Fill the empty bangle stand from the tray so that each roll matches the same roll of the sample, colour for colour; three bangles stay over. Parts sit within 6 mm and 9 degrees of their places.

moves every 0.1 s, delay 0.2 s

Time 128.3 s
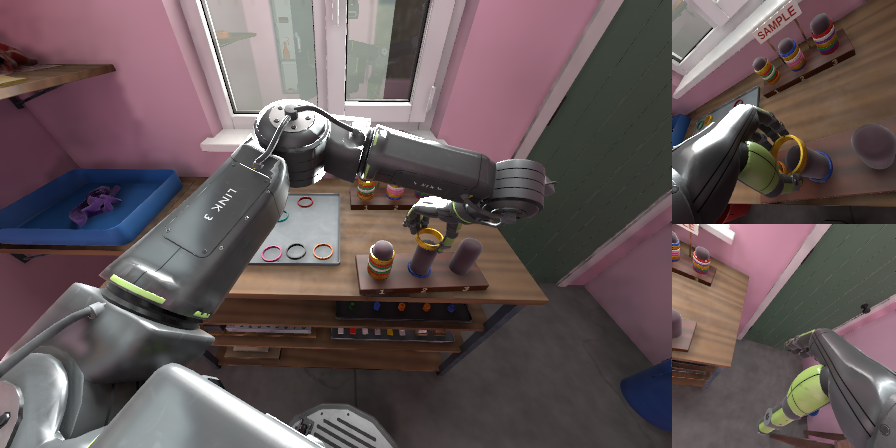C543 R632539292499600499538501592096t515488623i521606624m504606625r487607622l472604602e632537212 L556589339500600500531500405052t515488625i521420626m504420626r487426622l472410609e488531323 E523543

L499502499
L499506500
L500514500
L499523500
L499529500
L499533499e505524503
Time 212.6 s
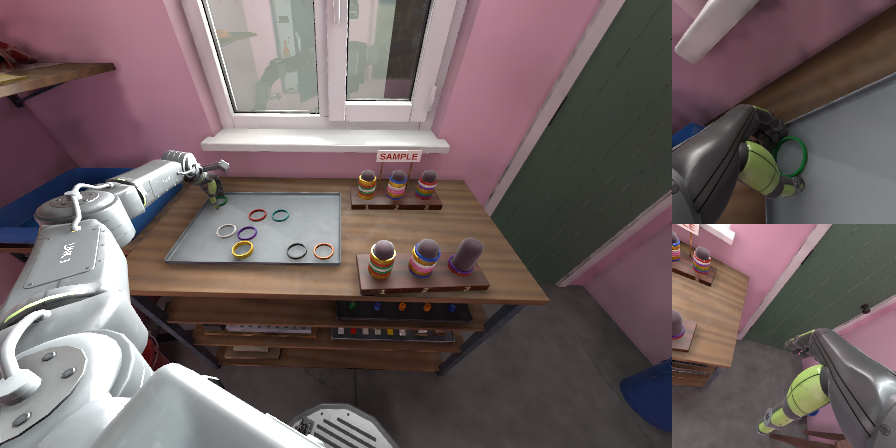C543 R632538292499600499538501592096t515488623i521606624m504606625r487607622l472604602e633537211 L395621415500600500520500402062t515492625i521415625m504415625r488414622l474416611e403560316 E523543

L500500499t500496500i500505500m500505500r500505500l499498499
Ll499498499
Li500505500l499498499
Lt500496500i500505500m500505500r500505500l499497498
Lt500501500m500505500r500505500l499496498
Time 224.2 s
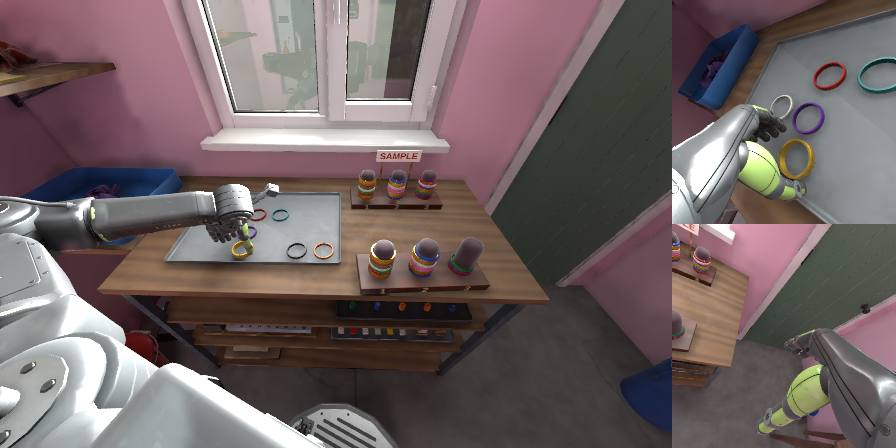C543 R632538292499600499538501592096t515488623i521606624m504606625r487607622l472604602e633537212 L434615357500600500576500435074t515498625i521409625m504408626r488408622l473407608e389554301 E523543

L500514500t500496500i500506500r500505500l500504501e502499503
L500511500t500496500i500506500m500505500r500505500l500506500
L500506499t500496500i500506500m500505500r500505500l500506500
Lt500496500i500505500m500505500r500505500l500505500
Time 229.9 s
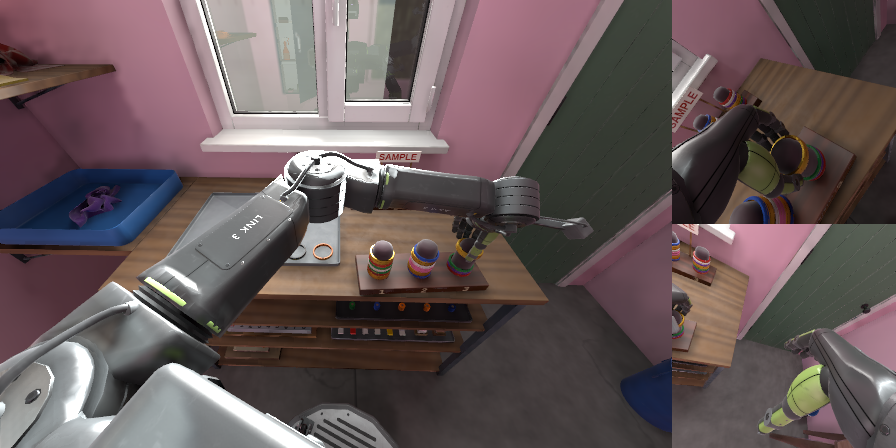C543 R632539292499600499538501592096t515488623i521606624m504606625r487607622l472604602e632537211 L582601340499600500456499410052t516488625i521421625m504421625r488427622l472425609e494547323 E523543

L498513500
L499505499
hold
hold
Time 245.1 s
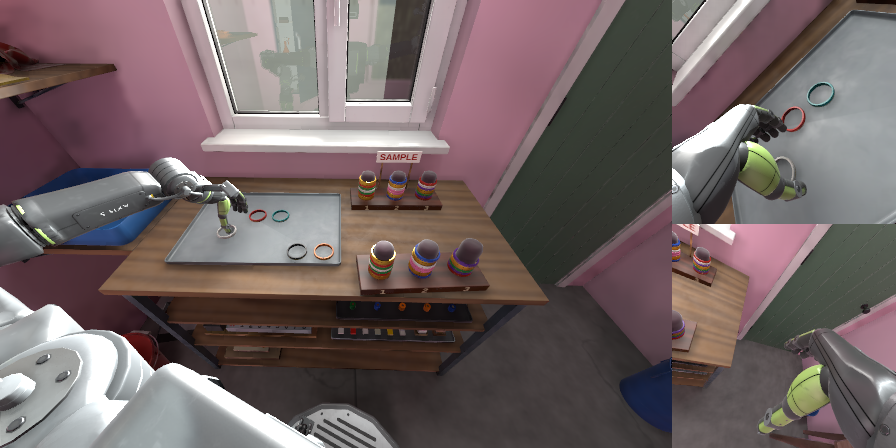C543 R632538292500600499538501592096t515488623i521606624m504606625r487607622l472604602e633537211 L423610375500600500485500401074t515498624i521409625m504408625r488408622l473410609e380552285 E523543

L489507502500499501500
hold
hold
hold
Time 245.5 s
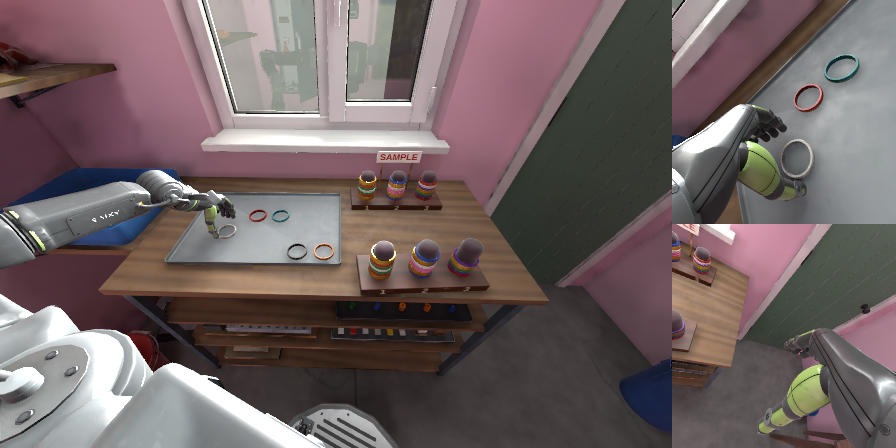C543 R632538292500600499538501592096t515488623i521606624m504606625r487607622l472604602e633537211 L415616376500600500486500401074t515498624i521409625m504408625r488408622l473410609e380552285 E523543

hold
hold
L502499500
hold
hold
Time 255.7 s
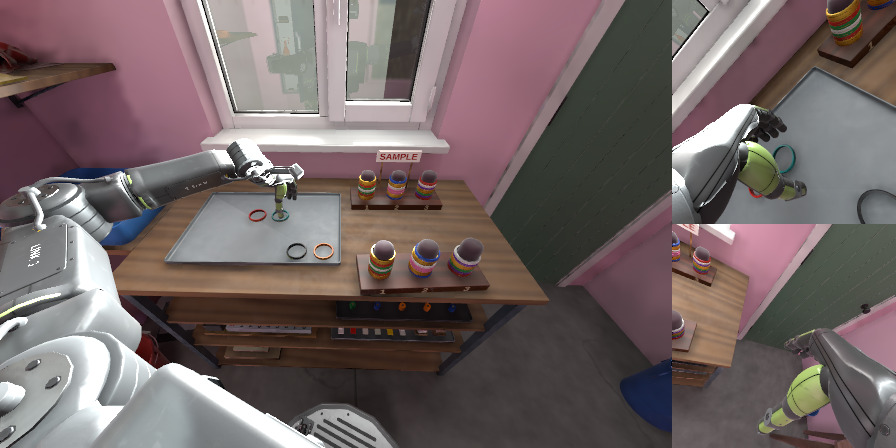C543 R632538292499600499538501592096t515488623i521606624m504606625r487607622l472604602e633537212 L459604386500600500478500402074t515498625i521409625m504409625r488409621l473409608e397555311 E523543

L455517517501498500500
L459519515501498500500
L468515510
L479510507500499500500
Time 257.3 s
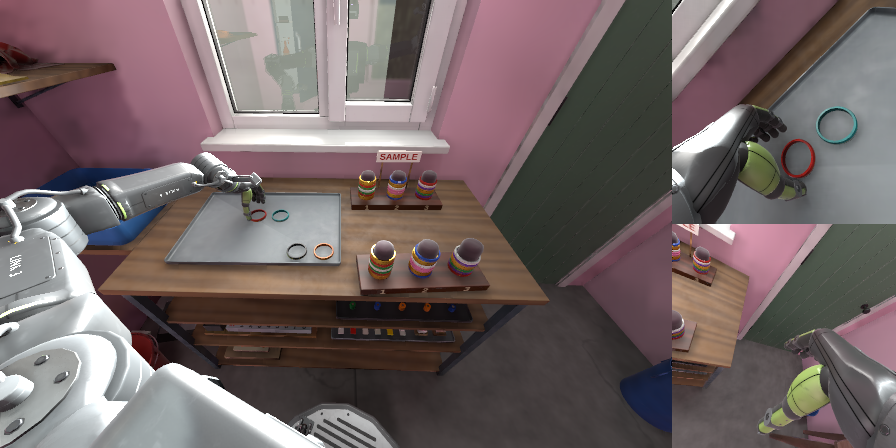C543 R632538292500600499538501592096t515488623i521606624m504606625r487607622l472604602e633537212 L434615396500600500482500402074t515498625i521409625m504409625r488409621l473409608e393556306 E523543

L500514499i500505500m500505500r500506500l499504500
L500510499t500497500i500505500m500505500r500505500l499499499
L500505499t500497500i500505500m500505500r500505500l499497498
Lt500496500i500505500m500505500r500505500l499494498
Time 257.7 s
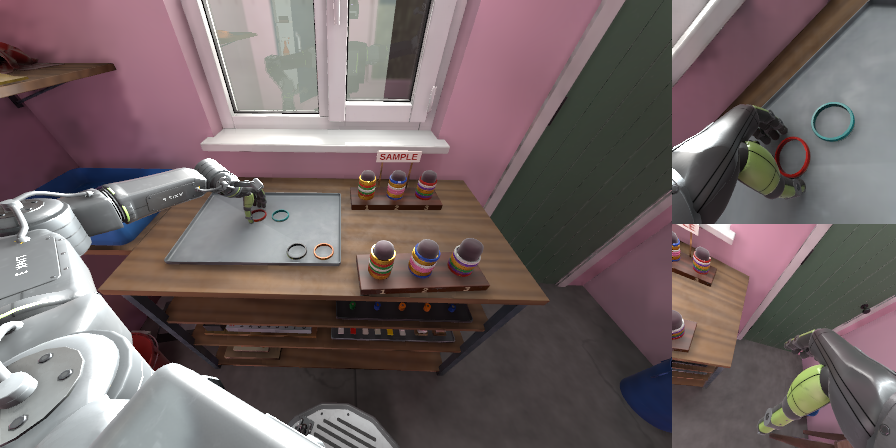C543 R632538292500600499538501592096t515488623i521606624m504606625r487607622l472604602e633537212 L435620396500600500482500402066t515495625i521413625m504413625r488414621l473417611e393557307 E523543

Lt500496500i500505500m500505500r500505500l499492498
Lt500496500i500505500m500505500r500505500
L499500498t500496500i500505500m500505500r500505500
L500497498t500501500i500505500m500505500r500504500
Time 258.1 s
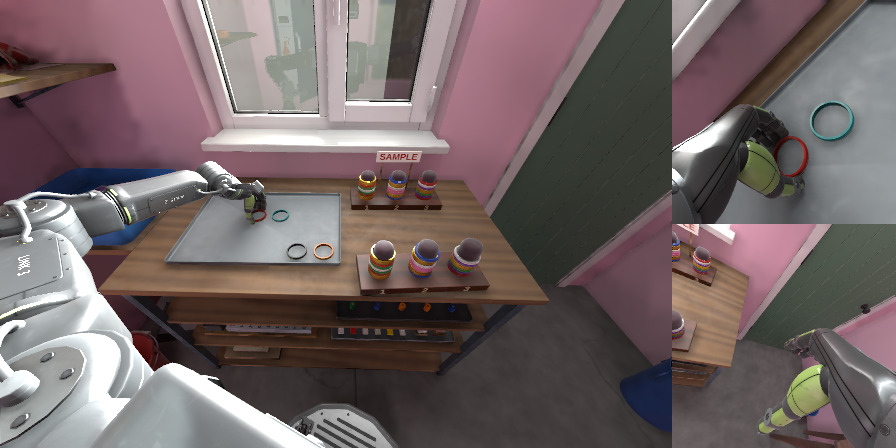C543 R632538292499600499538501592096t515488623i521606624m504606625r487607622l472604602e633537212 L435621396500600500482500402058t515491625i521419625m504418625r488420621l473415610e393557307 E523543

L503489497t500499500i500501500m501500500r500502500
L508479495t500493500i500501500
L521470488t501487499i500502500m500499500
L534467481t501487499i500505500m500502500
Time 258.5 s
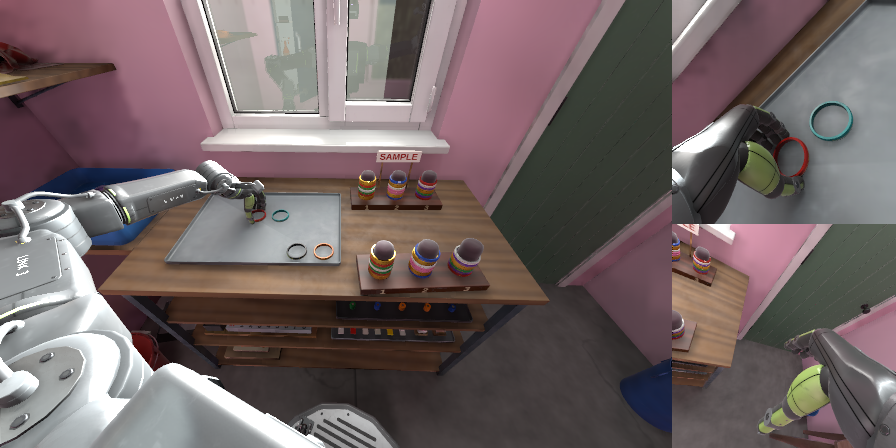C543 R632538292500600499538501592096t515488623i521606624m504606625r487607622l472604602e633537211 L436618395500600500482500402055t515492625i521421625m504422625r488425621l472410609e393557306 E523543

L541470477500501501500i499507499m500505499r500501500
L545474476i499509499m500506499r500502500
L548478475500502500500t500490499m500506499
L548481475499503500500t500489499
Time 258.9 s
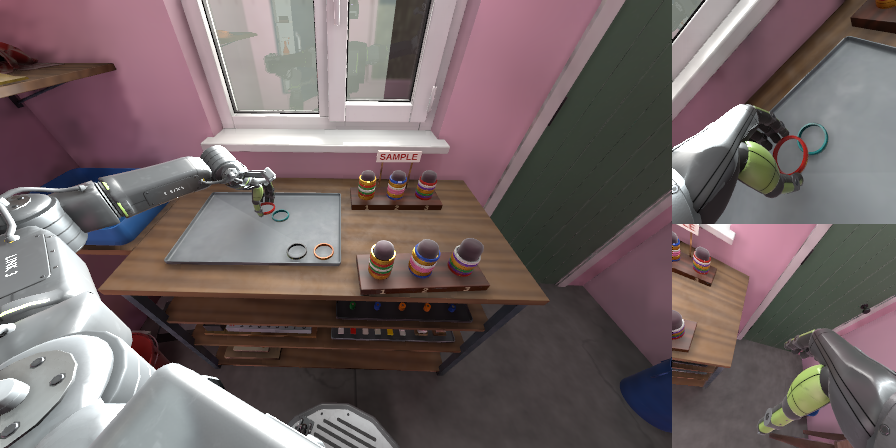C543 R632538292500600499538501592096t515488623i521606624m504606625r487607622l472604602e633537212 L448607389500600500482500402053t515487624i521419626m504420625r488425621l472410609e393555307 E523543

L548484476499503500500e517495518
L550485476500503500500e519494519
L550487475500504500500e524494520
L549488476499504500500
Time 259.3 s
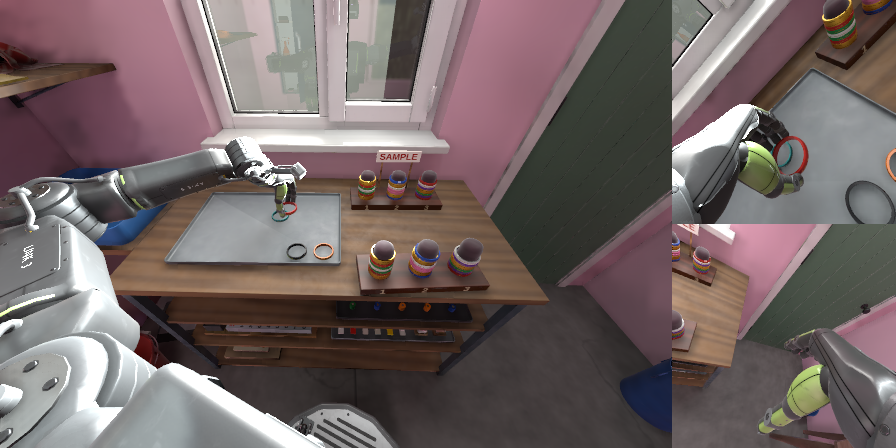C543 R632538292500600499538501592096t515488623i521606624m504606625r487607622l472604602e633537212 L471598377500600500478500402052t515488624i521421626m504421625r488427621l472410609e401553315 E523543

L550488477499504500500
L551490477500504500500
L551491477500504499500
L552491478500504499500
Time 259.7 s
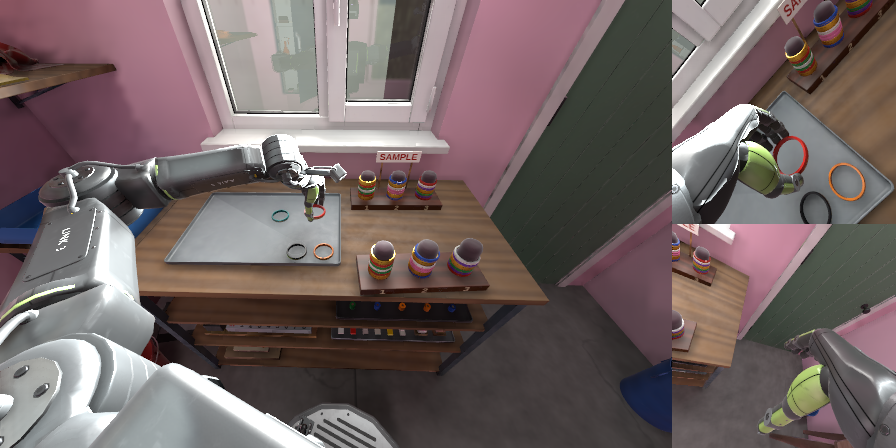C543 R632539292499600499538501592096t515488623i521606624m504606625r487607622l472604602e633537212 L493594367499600500473500404052t515488624i521421626m504421625r488427621l472410609e414551324 E523543

L551492479500505500500
L552493479500505500500
L552494479500504500500
L552494480500504500500e550493509
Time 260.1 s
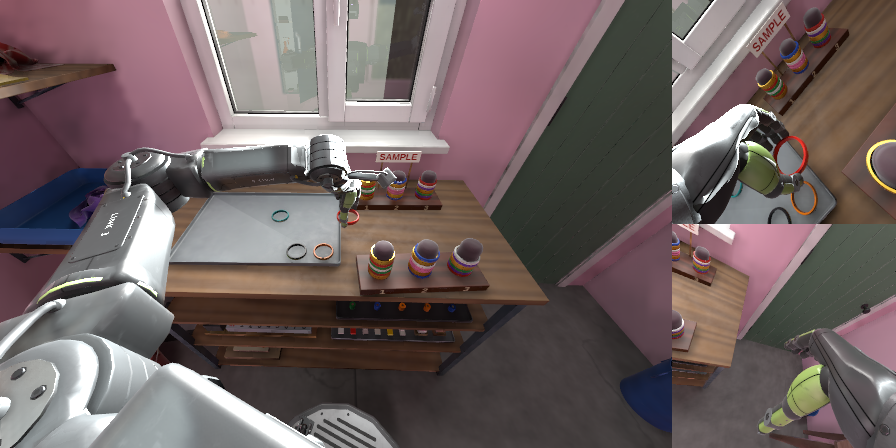C543 R632539292499600499538501592096t515488623i521606624m504606625r487607622l472604602e633537211 L515590358500600500466500406052t515488624i521421626m504421625r488427621l472410609e433549332 E523543

L552495481500504499500e551493505
L552496483501503499500
L552498483500503500500
L553497483500503500500
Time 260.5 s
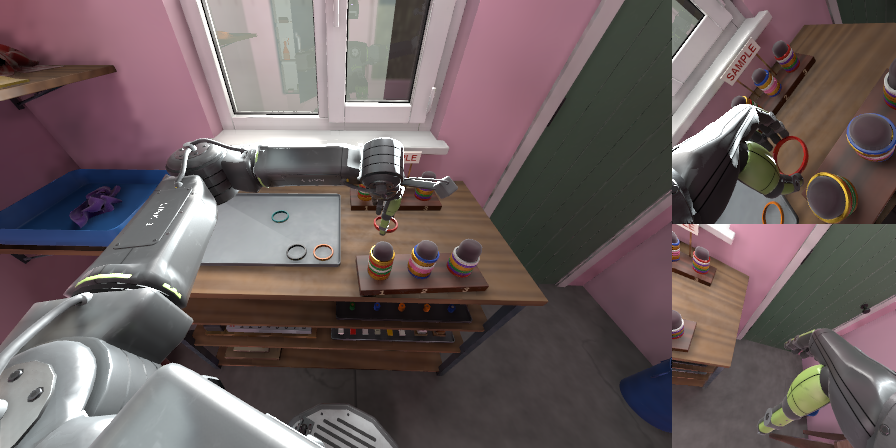C543 R632539292499600499538501592096t515488623i521606624m504606625r487607622l472604602e632538211 L538589350500600500461500408052t515488624i521421626m504421625r488427621l472410609e455547334 E523543

L552498484500503499500
L553499485501503499500
L551500487
L548500489501501499500
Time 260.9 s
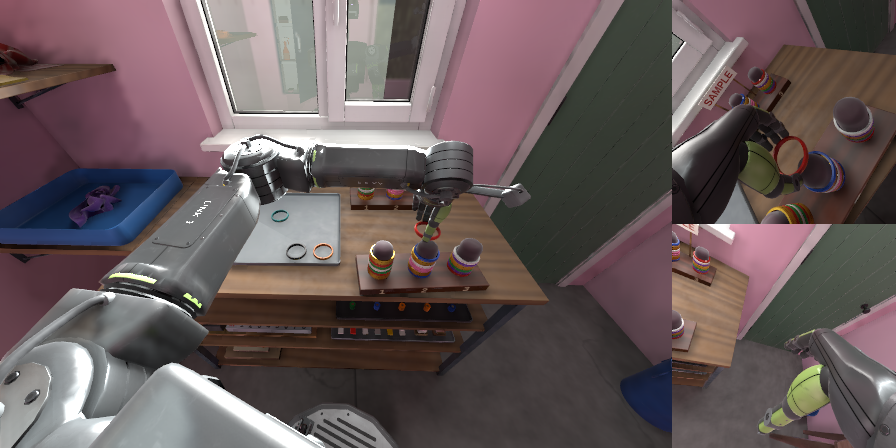C543 R632539292499600499538501592096t515488623i521606624m504606625r487607622l472604602e632537212 L562588344499600499457499410052t515488624i521421626m504421625r488427621l472410609e477546331 E523543

L537500492
L524500495
L511499498
hold
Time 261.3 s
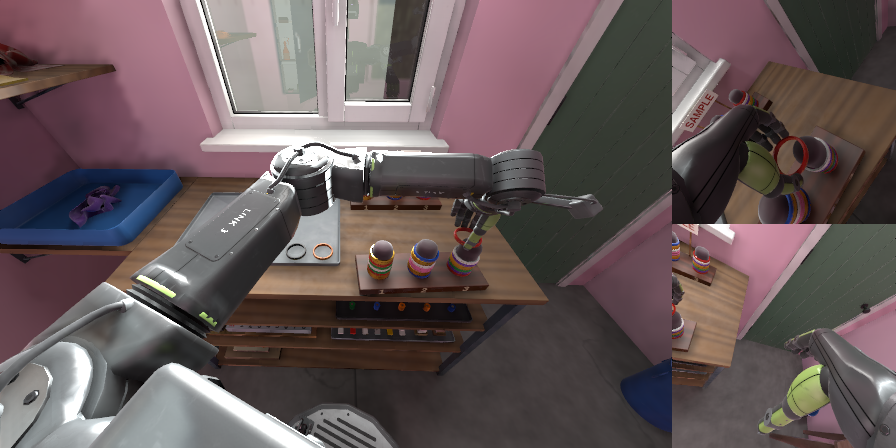C543 R632539292499600499538501592096t515488623i521606624m504606625r487607622l472604602e632537212 L580589340499600500456499410052t515488624i521421626m504421625r488427621l472410609e493545324 E523543

hold
hold
L499499499
hold
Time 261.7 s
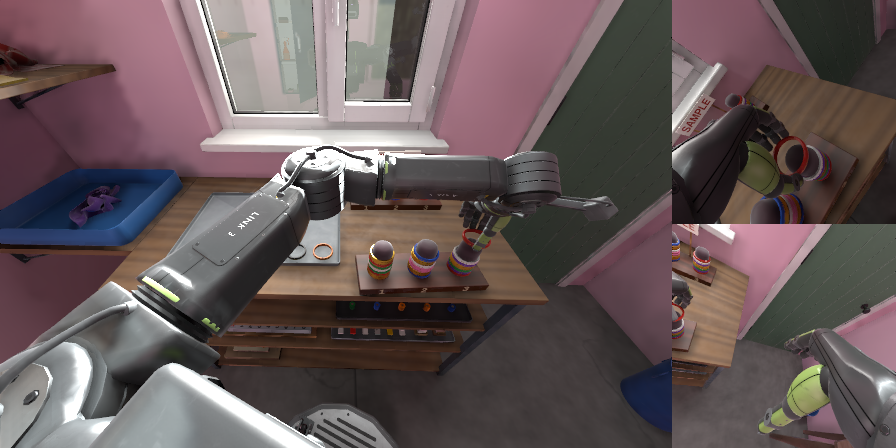C543 R632538292499600499538501592096t515488623i521606624m504606625r487607622l472604602e632537212 L582589340500600500456500410052t515488624i521421626m504421625r488427621l472410609e494545323 E523543

hold
L498499500
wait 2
L498499499
hold
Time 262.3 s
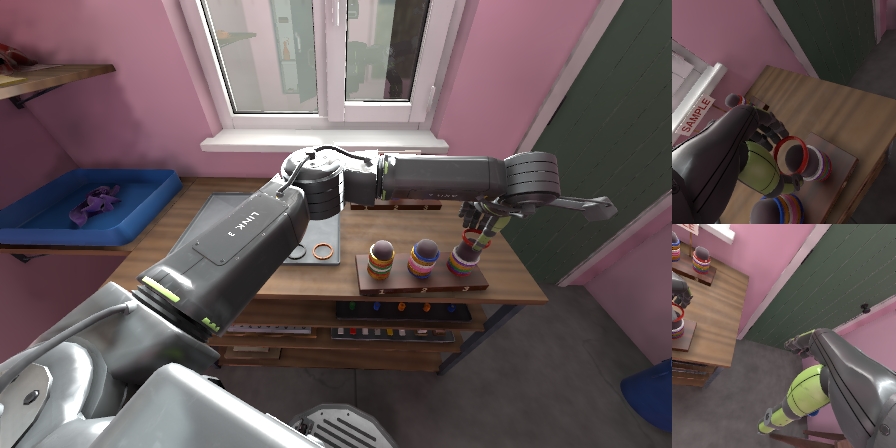C543 R632539292499600499538501592096t515488623i521606624m504606625r487607622l472604602e632537212 L582589339500600500456500410052t515488624i521421626m504421625r488427621l472410609e494546323 E523543

L499502500
L499508500
L499516500
L499523499
L499524499
L499517499
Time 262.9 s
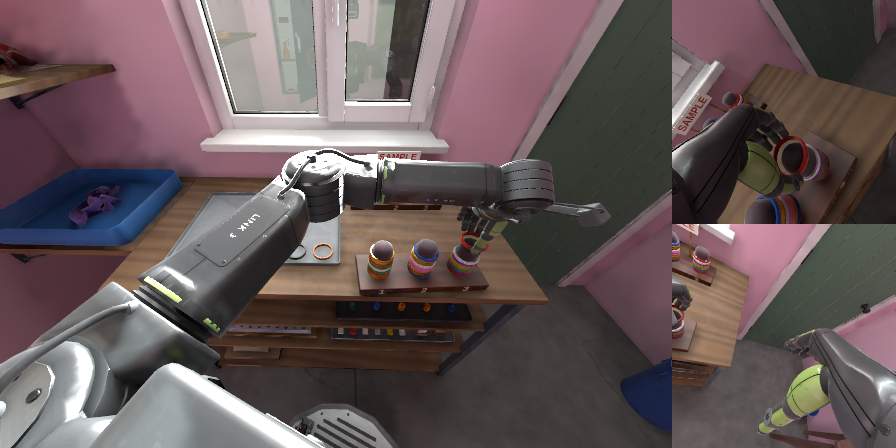C543 R632539292499600499538501592096t515488623i521606624m504606625r487607622l472604602e632537212 L582593340500600500456500410052t515488624i521421626m504421625r488427621l472410609e494547323 E523543

L499509499
hold
hold
L498499500t500491499i500506499m500503499
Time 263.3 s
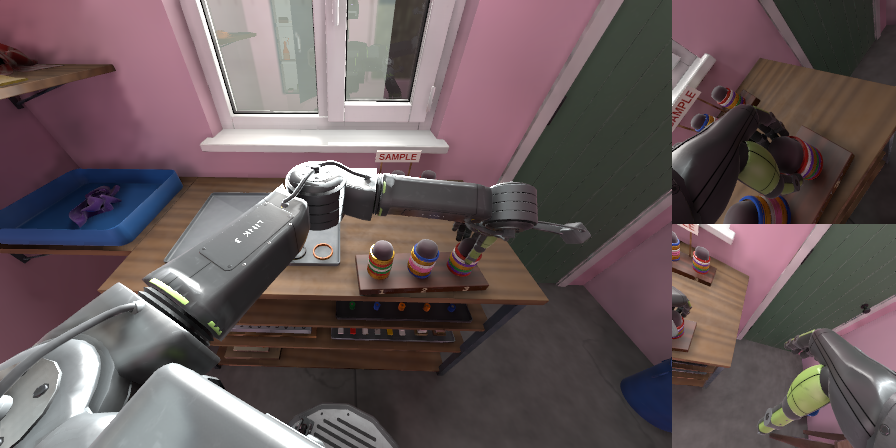C543 R632539292499600499538501592096t515488623i521606624m504606625r487607622l472604602e632537212 L582601339500600500456500410052t515488624i521421626m504421625r488427621l472410609e494552323 E523543

L498498500t500497500i500502500m500501500
Lt500501500i500499500m500499500r500499500l500499500
L499496500t500503500i500496500m500497500r500496500l500497499
L499490500t500505500i500495500m500495500r500494500l500495498
L498482499t500517500i500482500m500482500r500482502l500489495
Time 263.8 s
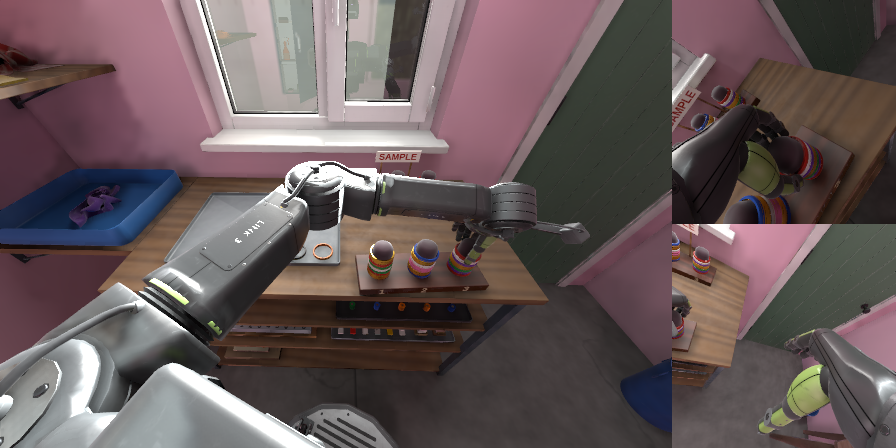C543 R632539292499600499538501592096t515488623i521606624m504606625r487607622l472604602e632537212 L582601340500600500456500410056t515490624i521419625m504420625r488426621l472409609e494551324 E523543

L492470496t500521499i500477499m500476501r500470500
L484460493m500480499r500475500e489484505
L477456490m500489499r500484498l500494497e483481507
L473458489
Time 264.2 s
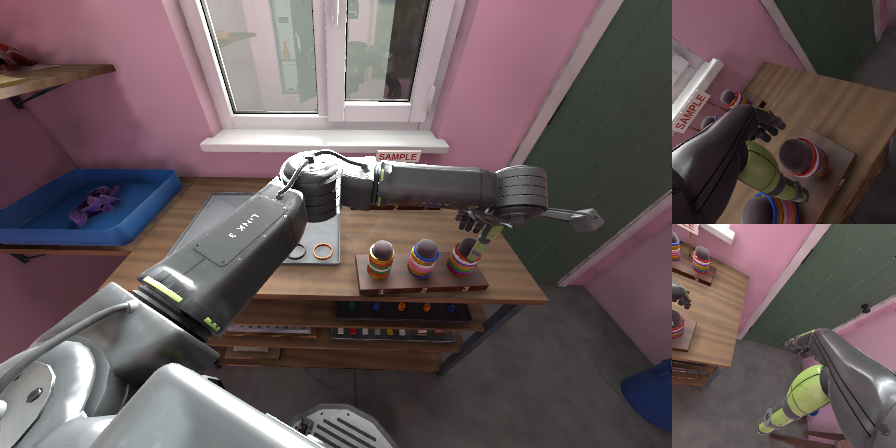C543 R632539292499600499538501592096t515488623i521606624m504606625r487607622l472604602e632537212 L579589338500600500456500410096t515510624i521396625m503397626r488398622l472400605e491546325 E523543

L470459487
L468461486
L466463485
L464465484
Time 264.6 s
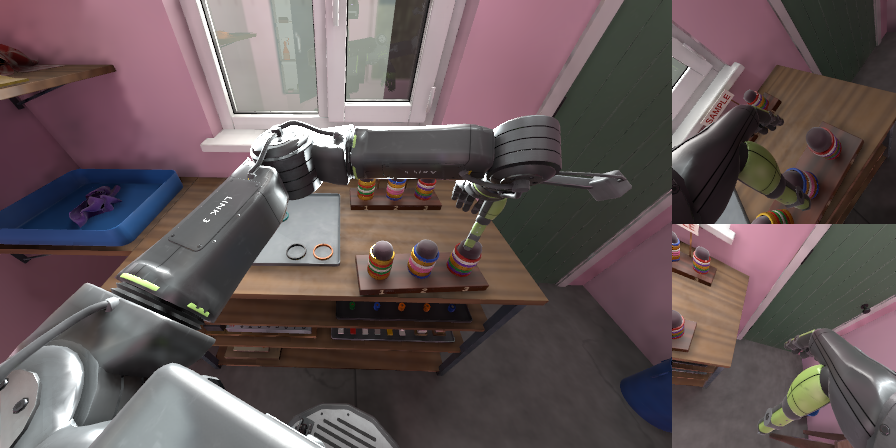C543 R632539292499600499538501592096t515488623i521606624m504606625r487607622l472604602e632537212 L567572333501600501456501410096t515512623i521395624m503393625r488393621l472396602e482537328 E523543

L462471483e473476501
L464480484499500501500e473478500
L471491488
L481500492
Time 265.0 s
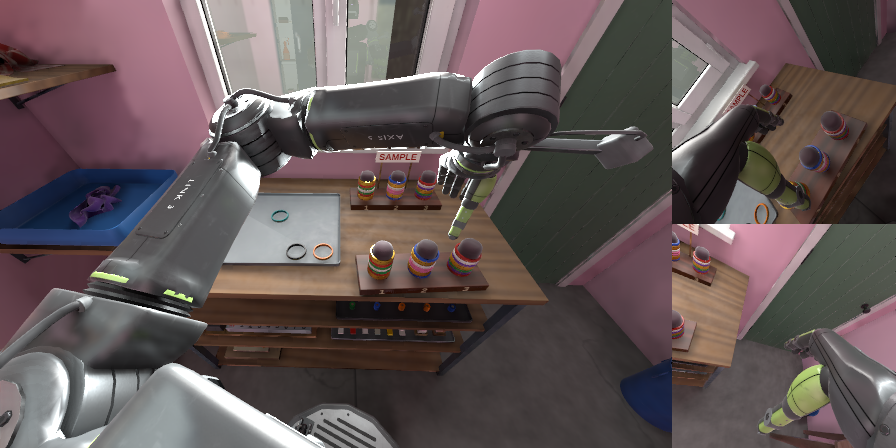C543 R632539292499600499538501592096t515488623i521606624m504606625r487607622l472604602e632537212 L554561327501600501456501410096t515512623i521395624m503393625r488393621l472396602e473530329 E523543

L491503496
hold
hold
hold
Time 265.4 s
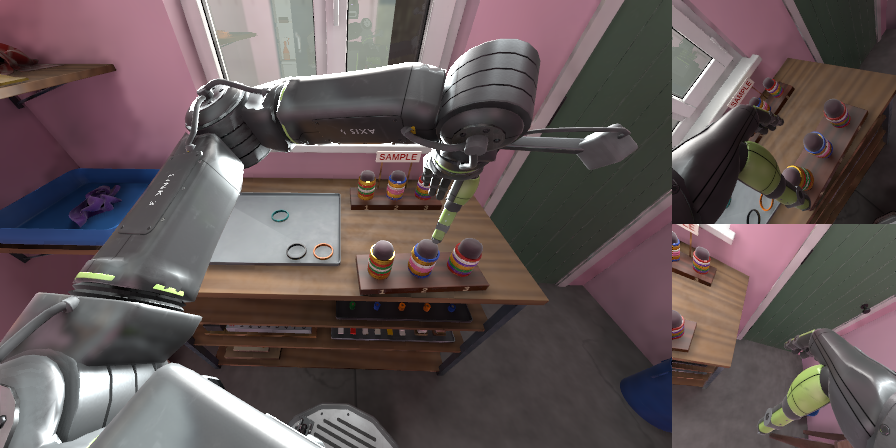C543 R632539292499600499538501592096t515488623i521606624m504606625r487607622l472604602e632537212 L548560324500600500456500410096t515512623i521395624m503393625r488393621l472396602e466527329 E523543

hold
hold
hold
hold
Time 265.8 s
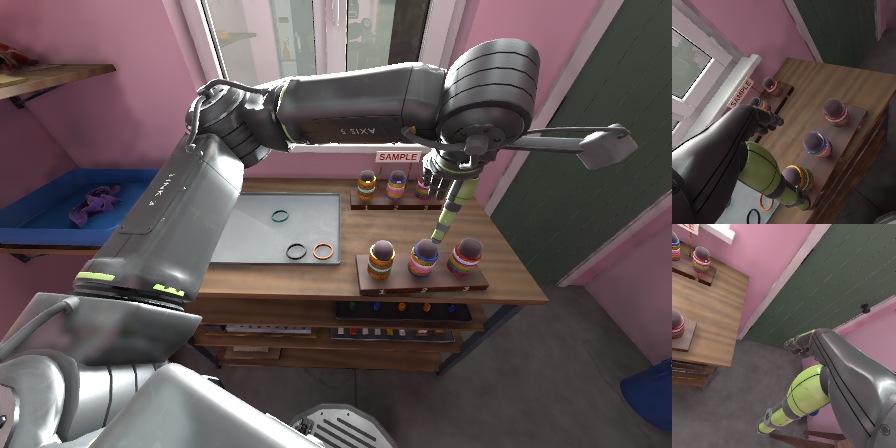C543 R632539292499600499538501592096t515488623i521606624m504606625r487607622l472604602e632537212 L548560324500600500456500410096t515512623i521395624m503393625r488393621l472396602e466527329 E523543

hold
hold
hold
hold
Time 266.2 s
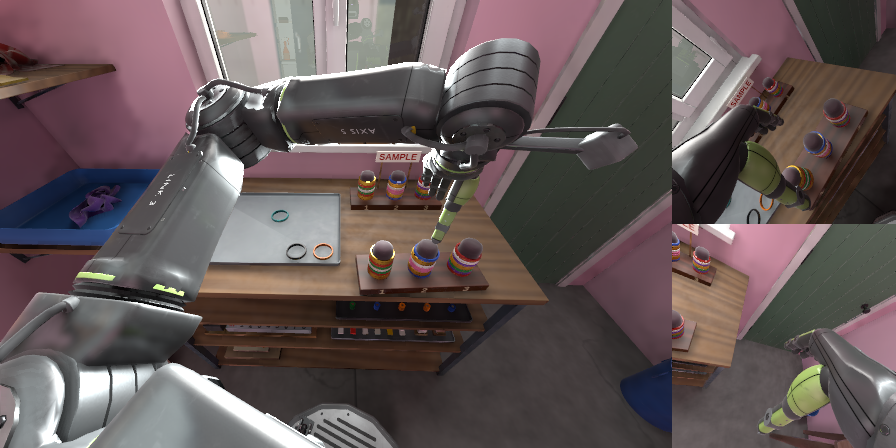C543 R632539292499600499538501592096t515488623i521606624m504606625r487607622l472604602e632537212 L548560324500600500456500410096t515512623i521395624m503393625r488393621l472396602e466527329 E523543

hold
hold
hold
hold
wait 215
done
